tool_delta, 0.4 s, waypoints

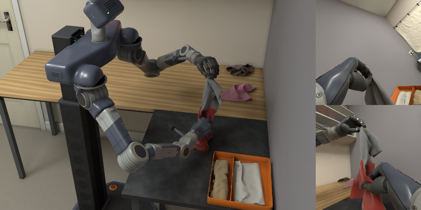R 203 997 1422, 23 34 91, 73 -68 7, 0, tips 14 39 126, 22 50 125, 5 49 126, -12 47 122, -28 49 110. L 225 771 1440, 31 57 -76, -28 82 50, 0, tips 14 -44 122, 20 -57 125, 5 -55 124, -12 -51 121, -28 -53 110. Base. Camera 1129, -1 54 84, 100 1 0

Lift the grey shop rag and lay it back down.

R497496502500500500500t504528488i498485494m500493497r500500500l500500500 L500500500t503486494i499512496m500505498r500500500l500499500 B499500500
